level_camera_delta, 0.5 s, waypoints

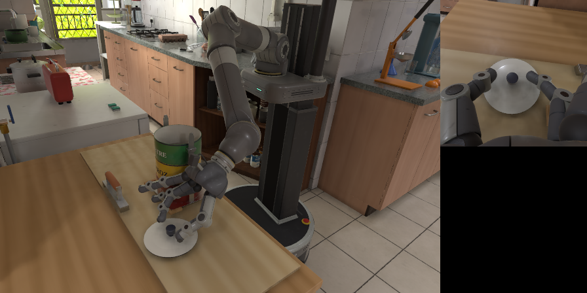R -93 500 555, -61 58 -55, -67 0 75, 55, tips 0 -44 176, 30 125 157, 0 34 178, -30 125 157. Camera 559, 2 46 89, 100 -4 0

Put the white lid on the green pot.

R500512500500500500492t500507499i500499501m500500500r500499500
